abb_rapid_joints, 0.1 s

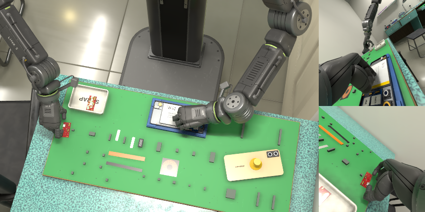R joints 49 53 -87 96 26 -36 68, 509 -217 29, -1 14 -99, 99 11 0, 18, tips 13 18 90, 14 60 92, 5 37 62, -8 34 55, -18 32 50. L joints 5 33 -24 92 91 -57 -71, 415 119 36, 3 -40 -92, -29 87 -39, 0, tips 17 -37 67, 14 -43 105, 5 -36 63, -8 -34 55, -19 -33 50. Torso joints 898. Base. Camera 871 203 1462, -32 -10 -94, -22 98 -3
T_ROB_R: MoveAbsJ [49.1,53.2,-86.7,95.8,26.5,-35.8,68.4], vmax, fine, tool0;
T_ROB_R: g_MoveTo 18.0;
T_ROB_R: Set_thumb [13.5,18.1,90.4];
T_ROB_R: Set_index [14.0,60.4,91.7];
T_ROB_R: Set_middle [5.4,36.8,62.4];
T_ROB_R: Set_ring [-8.4,34.1,55.5];
T_ROB_R: Set_little [-17.9,32.3,50.0];
T_ROB_L: MoveAbsJ [5.2,33.1,-24.5,92.0,90.6,-56.7,-71.1], vmax, fine, tool0;
T_ROB_L: g_MoveTo 0.0;
T_ROB_L: Set_thumb [17.4,-36.8,67.5];
T_ROB_L: Set_index [14.0,-42.8,105.3];
T_ROB_L: Set_middle [4.8,-36.3,62.8];
T_ROB_L: Set_ring [-8.0,-33.9,55.2];
T_ROB_L: Set_little [-19.1,-32.7,50.1];
Set_torso [897.7];
Set_base [0.0,0.0,0.0];

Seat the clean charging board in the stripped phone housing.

T_ROB_R: MoveAbsJ [48.9,52.9,-86.7,95.5,26.2,-35.8,68.5], vmax, fine, tool0;
T_ROB_R: Set_thumb [13.5,18.0,90.4];
T_ROB_R: Set_index [14.1,60.3,91.8];
T_ROB_R: Set_middle [5.4,36.8,61.7];
T_ROB_R: Set_ring [-8.5,34.0,55.8];
T_ROB_R: Set_little [-17.7,32.2,49.9];
T_ROB_L: MoveAbsJ [5.4,32.8,-24.7,91.2,90.4,-56.7,-71.5], vmax, fine, tool0;
T_ROB_L: Set_thumb [17.7,-37.2,67.2];
T_ROB_L: Set_index [13.5,-45.6,105.4];
T_ROB_L: Set_middle [4.8,-36.3,62.7];
T_ROB_L: Set_ring [-8.0,-33.9,55.1];
T_ROB_L: Set_little [-18.6,-32.4,50.8];
